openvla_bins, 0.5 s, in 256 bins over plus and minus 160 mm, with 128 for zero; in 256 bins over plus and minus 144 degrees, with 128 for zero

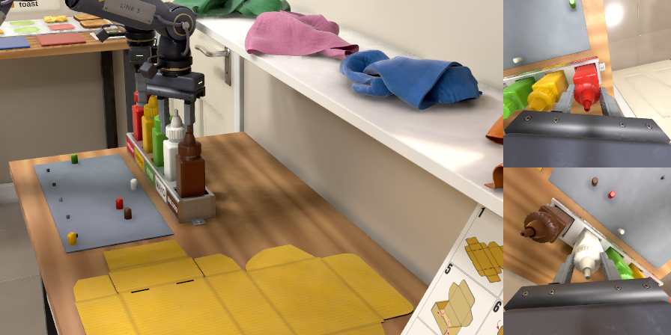R -154 -79 1599, -1 93 37, -90 -17 40, 46. L -255 -172 1824, -1 93 37, -8 -37 92, 44. Base. Camera 678, 0 -93 -37

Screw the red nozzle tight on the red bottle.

128 127 128 128 120 125 129 129 128 128 128 171 145 87 128 128 128
